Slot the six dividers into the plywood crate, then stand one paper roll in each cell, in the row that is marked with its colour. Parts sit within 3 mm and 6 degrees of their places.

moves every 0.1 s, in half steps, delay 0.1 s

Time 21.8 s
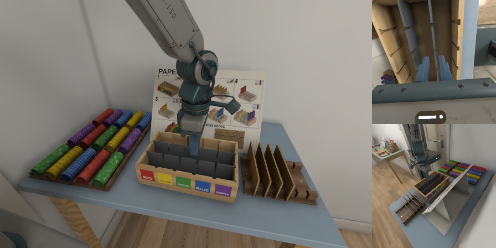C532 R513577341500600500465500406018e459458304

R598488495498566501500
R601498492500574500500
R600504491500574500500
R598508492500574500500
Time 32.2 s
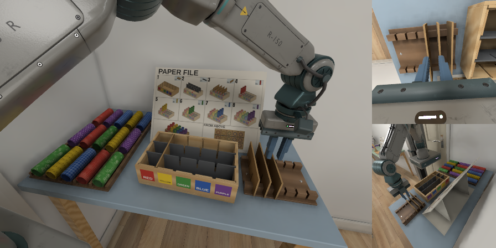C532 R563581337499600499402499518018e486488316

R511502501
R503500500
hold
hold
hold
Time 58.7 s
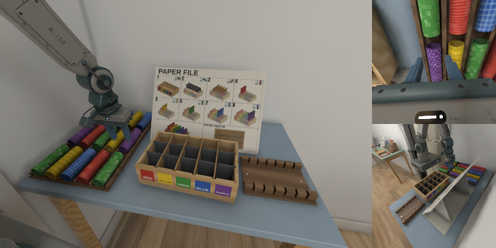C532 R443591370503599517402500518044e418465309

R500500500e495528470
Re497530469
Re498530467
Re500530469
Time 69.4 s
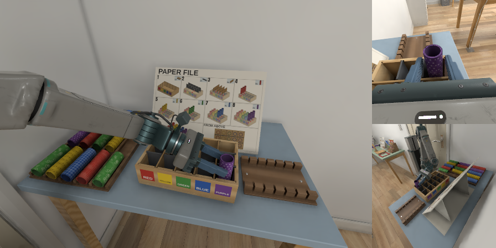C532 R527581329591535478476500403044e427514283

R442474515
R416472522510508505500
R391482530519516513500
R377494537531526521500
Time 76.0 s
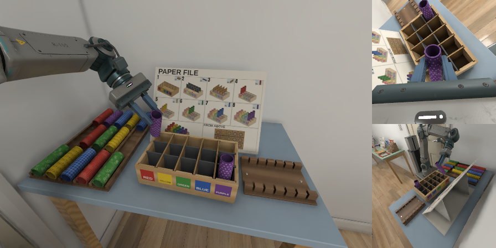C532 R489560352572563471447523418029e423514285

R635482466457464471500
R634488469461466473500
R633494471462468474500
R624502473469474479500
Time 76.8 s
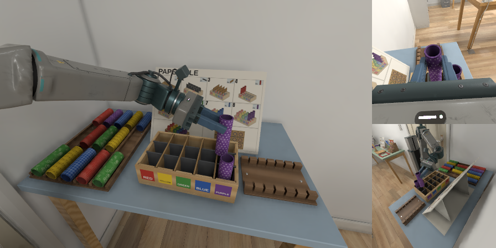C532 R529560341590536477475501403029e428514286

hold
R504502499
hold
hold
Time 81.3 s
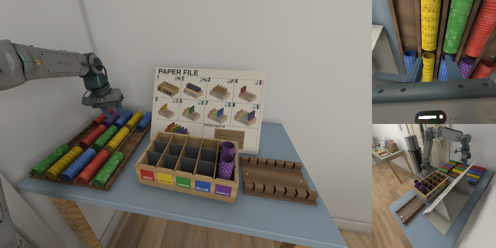C532 R424589403511596525401509509044e413520302

R426514555518514511500
R452510536510506505500
R473506521
R489502509501500502500
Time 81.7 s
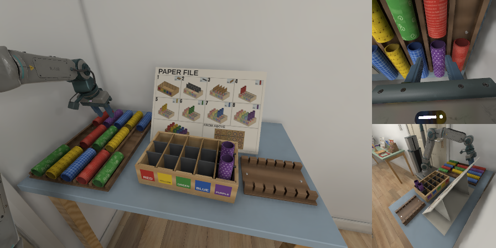C532 R410591413508593535402501518044e410522306

hold
hold
hold
R501504502
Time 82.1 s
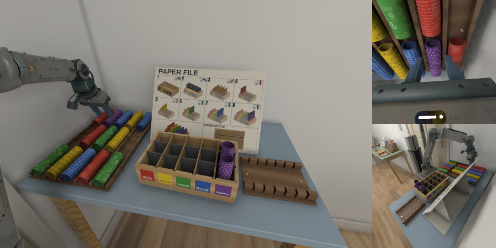C532 R410592414507593535402501518044e410522307

R501512504
R502524509
R503532513
R505538515
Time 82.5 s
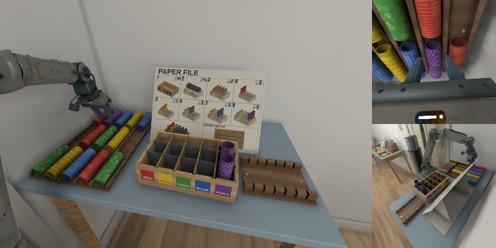C532 R410596415507593535402501518044e409523309

R502538514
R502528511
R501518507
R503508503
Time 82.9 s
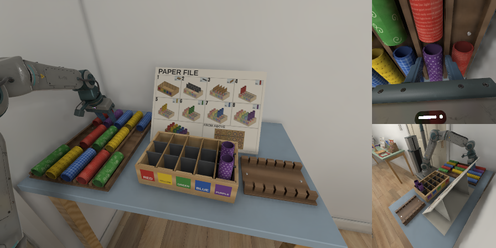C532 R411602418507594535402501518044e409525312

hold
hold
R500502500500500500480
hold
hold
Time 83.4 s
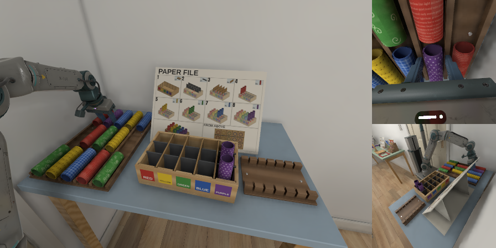C532 R411602418507593535402500518031e409525312

hold
R500494500
R500482500
R504458499499498498492
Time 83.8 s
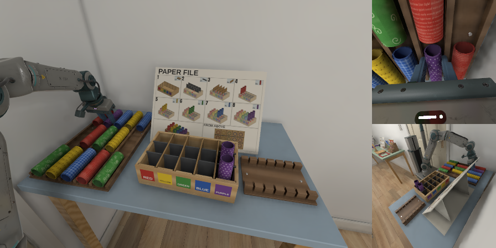C532 R411601418507593535402501518029e409525312

R509430495496496498500
R527408485488490492500
R551396470476480484504
R576400453464472476500
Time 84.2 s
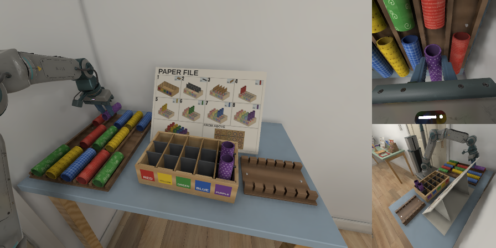C532 R414587415509595530401505513029e411524311

R597414441457466471500
R610434435453462469500
R620448431451460468500
R623458429451462468500
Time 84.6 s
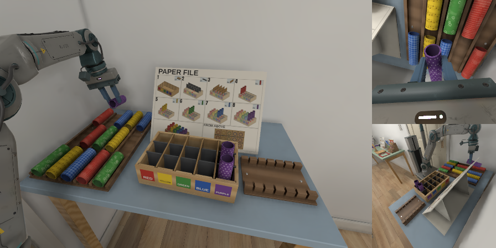C532 R433570403523597505404523485029e416525314

R628466428451462468500e511500501
R630472428451462468500
R630476428451460468500
R632478429453460467500
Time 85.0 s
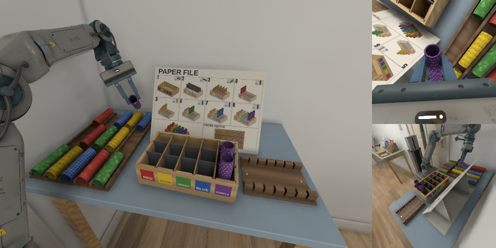C532 R462563387547586481421532447029e419524312

R632482429452460465500
R631484435452460465500
R633484436451460468500
R634486438451460468500
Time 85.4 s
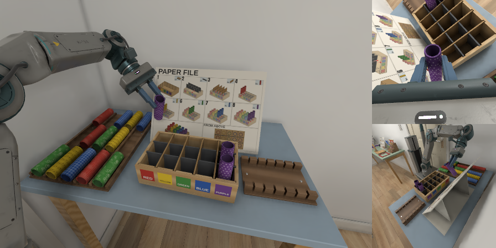C532 R485559375568568472443526422029e422521306

R632488439451460468500
R633494444456464470500
R633500446464468476500
R626510453474478482500
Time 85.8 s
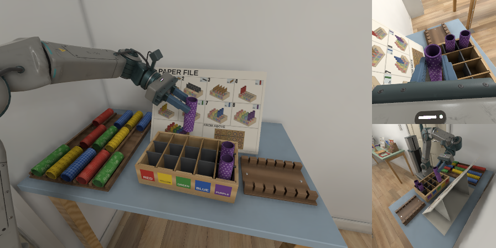C532 R511557363586543474468507406029e426518298

R608516460487486490500
R583520474
R557518483
R530512492
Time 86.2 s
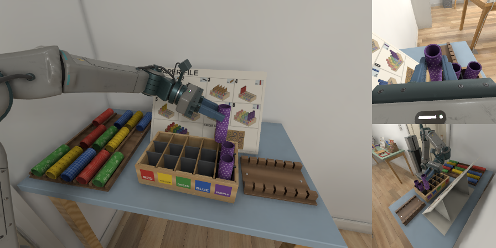C532 R532560355591536477476500403029e430518299

hold
hold
hold
hold
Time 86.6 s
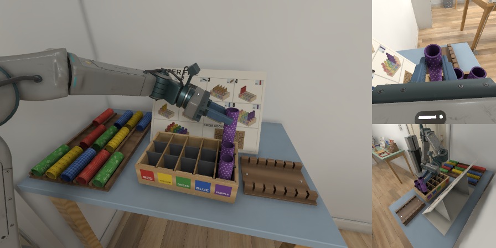C532 R534561355591536478476500403029e430518299

R500508500
R501516502499500498500
R501530502
R500544500
R500554500
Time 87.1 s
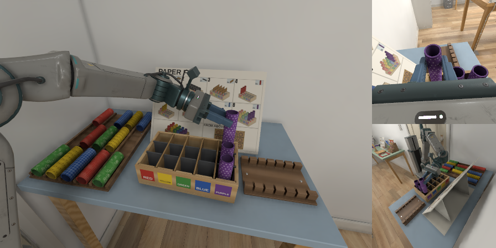C532 R534565355591535477476500403029e430519301

R500560500
R500558500
R499554498
R500540500
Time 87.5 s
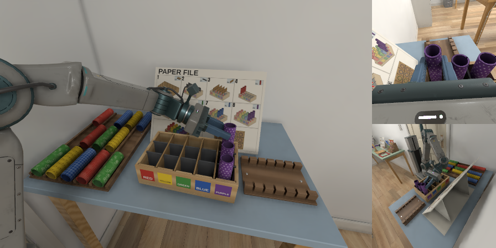C532 R534578355591535477476500403029e431521305

R500528500
R500516500
R500510500
hold
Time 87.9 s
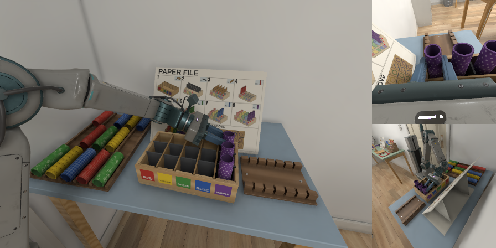C532 R534582355591535477476500403029e431522307

hold
R500502500500500500515
hold
hold
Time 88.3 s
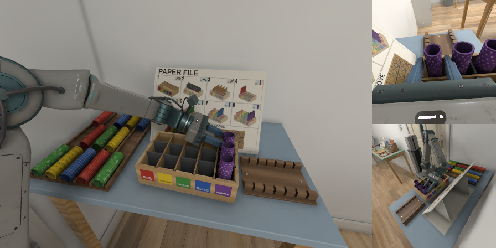C532 R534582355591535477476500403044e431522308

hold
Re491502505
Re484504509
Re481506511
R500498500e482504510
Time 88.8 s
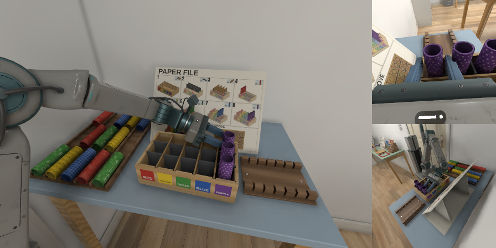C532 R534582355591535478476500403044e428523309

R491494502e484500503
R477488504
R451478508501502502500
R427470510507504505500
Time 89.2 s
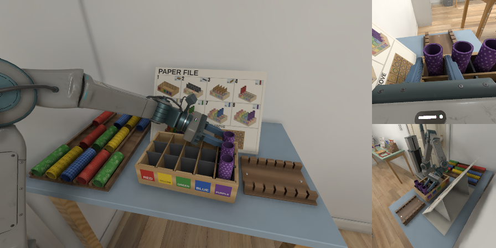C532 R529580356591535477476500403044e425522308

R399472505519514513500
R383482495531526521500
R375494489540536529500
R372504483546540532500
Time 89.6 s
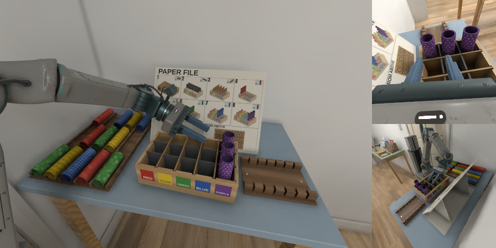C532 R507576356582551473461515409044e422518297

R371512479550542534500
R371516476550542534500
R373520475548542535500
R374520476550542536500
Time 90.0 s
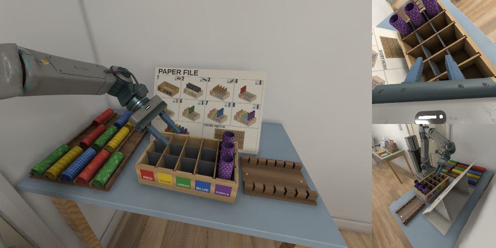C532 R484578352563573474437530429044e422514284

R374524476550542536500
R374524473548544535500
R373524475548544535500
R374524476551542535500
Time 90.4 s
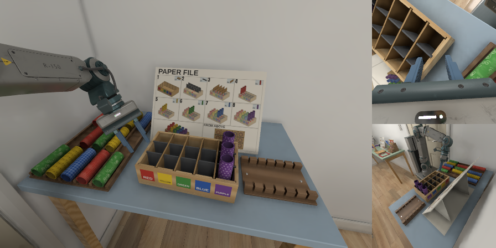C532 R459583348539591488413532461044e426512267

R376524475551542535500e541508397
R377522476550542536500e542514401
R375520478548540535500e536520406
R378518478546538532500e527522414
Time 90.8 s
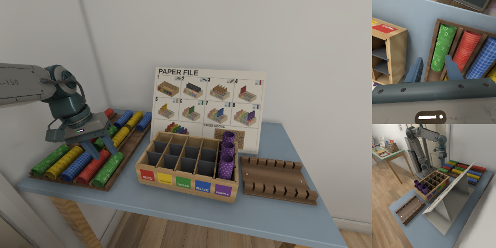C532 R431588343515597518401515501044e434515247

R391516477535530525500
R408514479523520517500
R434512485512510511500
R457508490
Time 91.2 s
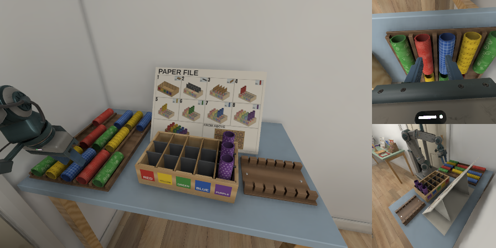C532 R414591339508594534402502517044e435517237

R480504496
R493502498500500500500
hold
R500500500
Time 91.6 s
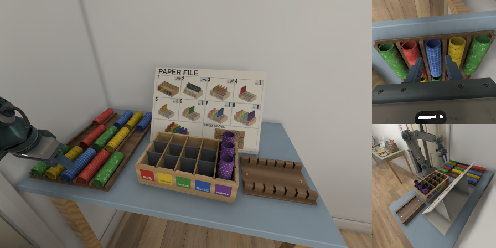C532 R410592338507593535402501518044e435517237

hold
R498502501
R500508503
R501518507
R503528513
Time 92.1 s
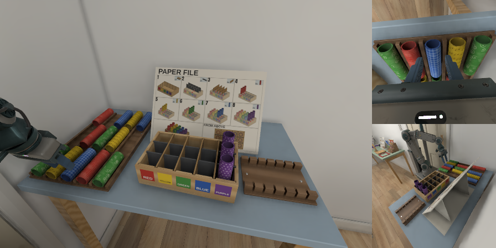C532 R410593339507593535402501518044e434517238

R503536516
R503538516
R502532511
R502522509
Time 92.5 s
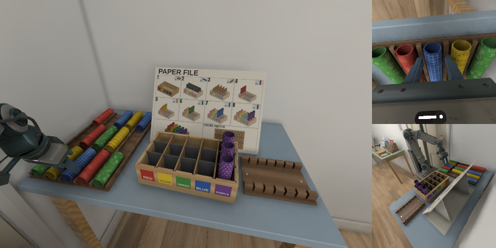C532 R410601342507593535402501518044e432515243

R501514504
hold
hold
R500502500500500500480
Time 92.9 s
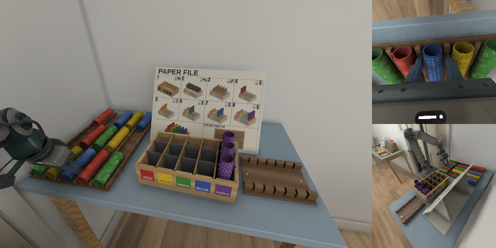C532 R410602342507593535402501518044e432515244

hold
hold
hold
R500500500
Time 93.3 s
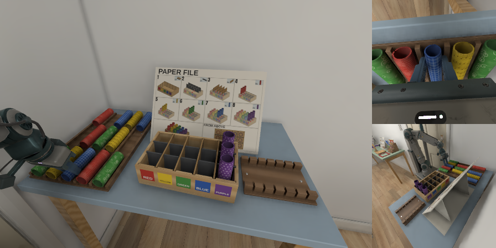C532 R410602342507593535402500518029e432515244

R500490500
R503472500500500500492
R510444499496496498500
R523422499489492493500
R550410494474480482504
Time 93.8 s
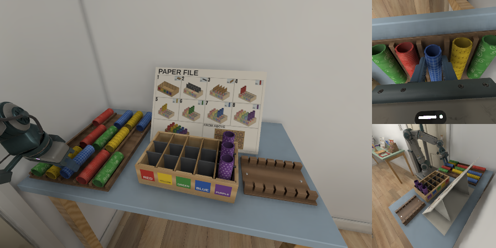C532 R412594342507594534401502516029e433516242

R579410490460468471500
R603422488450458466500
R616434488445456463500
R626446487445456463500
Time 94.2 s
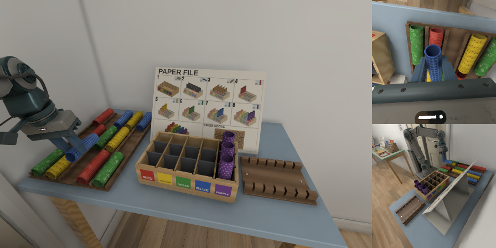C532 R431576340522597506404523485029e432514250

R630452489443456462500
R633458489445456460500
R634460491445456460500
R635464492446454462500
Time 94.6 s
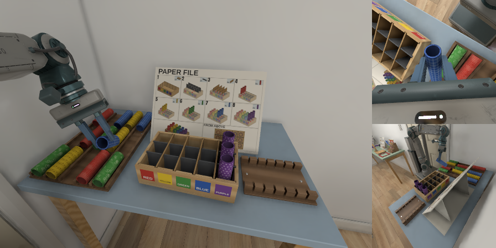C532 R454568337544588483418532452029e428512261

R637466494445454463500
R637470491445454460500
R637474491445454460500
R637480491446454462500
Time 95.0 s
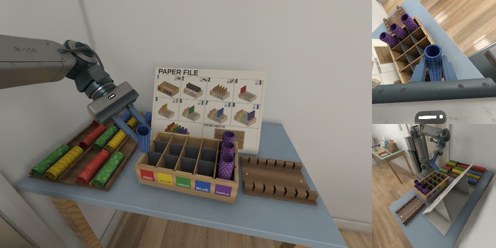C532 R481561335571565471446524420029e426512266

R634486493449456465500
R621498491460466471500
R602508489472476479500
R572512491485486489500
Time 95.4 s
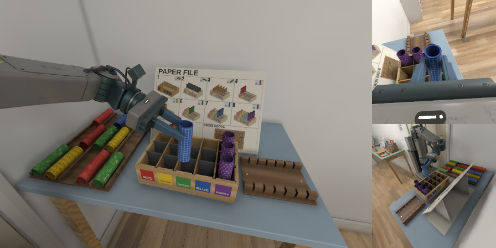C532 R508559332589538475472502404029e427512268

R544512494
R521508497
R507504499
hold
